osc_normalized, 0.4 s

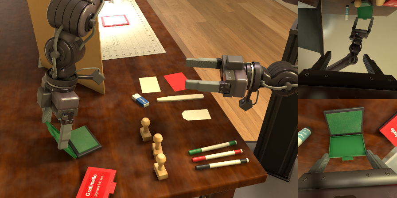R 621 -470 75, 27 -12 -96, 42 91 0, 99. L 397 -225 198, 42 -91 0, 91 42 0, 85. Camera 969 5 583, -68 -41 -60, -52 86 0

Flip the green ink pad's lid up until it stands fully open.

[0.000, 0.000, 0.000, 0.000, 0.000, 0.000, -1.00, 0.000, 0.000, 0.000, 0.000, 0.000, 0.000, -0.55]
